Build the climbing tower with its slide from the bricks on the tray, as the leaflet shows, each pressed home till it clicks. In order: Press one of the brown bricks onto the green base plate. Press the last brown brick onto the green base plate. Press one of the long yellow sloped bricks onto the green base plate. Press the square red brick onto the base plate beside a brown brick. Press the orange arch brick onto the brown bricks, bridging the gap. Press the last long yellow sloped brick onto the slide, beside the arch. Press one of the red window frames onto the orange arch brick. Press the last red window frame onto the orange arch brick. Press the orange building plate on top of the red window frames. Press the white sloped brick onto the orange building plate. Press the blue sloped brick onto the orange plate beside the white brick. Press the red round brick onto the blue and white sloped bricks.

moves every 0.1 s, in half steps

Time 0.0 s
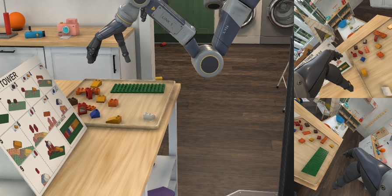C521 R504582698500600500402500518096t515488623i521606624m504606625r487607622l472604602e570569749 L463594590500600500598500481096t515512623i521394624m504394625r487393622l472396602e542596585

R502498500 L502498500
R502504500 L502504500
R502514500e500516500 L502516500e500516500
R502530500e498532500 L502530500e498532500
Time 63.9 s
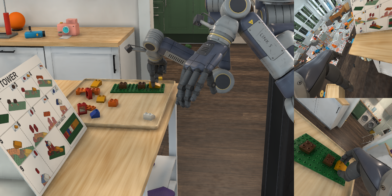C521 R498645679500600500510501599025t515527624i524567626m506567625r490543556l478542551e563633641 L526596507500600500578500562096t515512623i521394624m504394625r487393622l472396602e593600493

R505510503500500502500e513502505
R502516502501500504500e516504511
R502522500499500504500e518504517
R500524502498500502500e518504521
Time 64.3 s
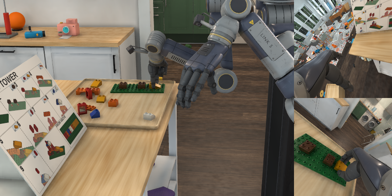C521 R498647679496600501510500599025t515527624i524567626m506567625r490543556l478542551e566633643 L526597506500600500578500562096t515512623i521394624m504394625r487393622l472396602e593600493

R500522502498500500500e511504516
Re508504511
hold
hold
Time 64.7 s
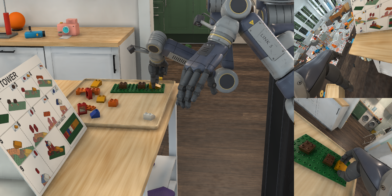C521 R498647679495600500510500599025t516527624i524566625m506567625r490543556l478542551e566633644 L526597506500600500578500562096t515512623i521394624m504394625r487393622l472396602e592600493

R500512500t503530489i498484495m500486495
R500504500t501511498i499494499m500495499e496496478
R500500500t500499500i500501500m500501500e497494476
R500498500t500498500i500502500m499502500e498494478
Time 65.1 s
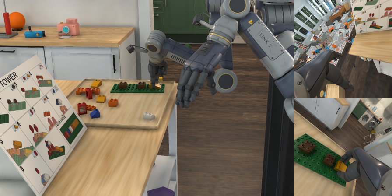C521 R498647679496600500510501599029t516525625i524568626m506568625r490543556l478542551e565633640 L526597507500600500578500562096t515512623i521394624m504394625r487393622l472396602e592600493

R500484500t500497500i500503500m500503500e489490464
R497466496500498500500t500497500i500504500m500504500e476482444
R484458483500492500500t500493500i500507500m500507500r500498503l500499501e469472427
R465462466500484500500t500495500i500505500m500504500l501498505e465460417
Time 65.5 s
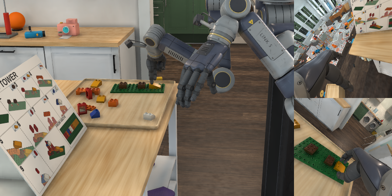C521 R496640676497600499506501600040t515519625i524574626m506574625r490542557l478541552e561629629 L526596507500600500578500562096t515512623i521394624m504394625r487393622l472396602e593600493

R447468447502476500500r500498507l500499504e467458425
R433472432502468500500r500500504l500499503e471466445
R426478427500466500500t500501500r500500503l500500502
R424484426500466500500r500500502
